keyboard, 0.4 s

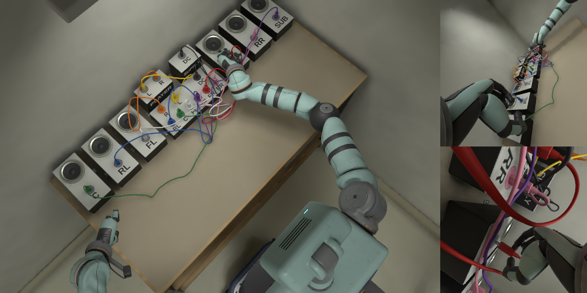R 42 1322 838, 37 37 85, -92 -1 40, 8, tips 12 25 90, 16 52 92, 5 38 53. L -290 1189 190, 1 97 26, -4 26 -96, 12, tips 14 -22 90, 14 -57 91, 5 -37 62. Base. Camera 1421, 0 94 34, 100 0 0

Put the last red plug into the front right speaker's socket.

R> d1 r7 thumb 0 1 0 index -1 2 0 middle 0 0 4 L> x1
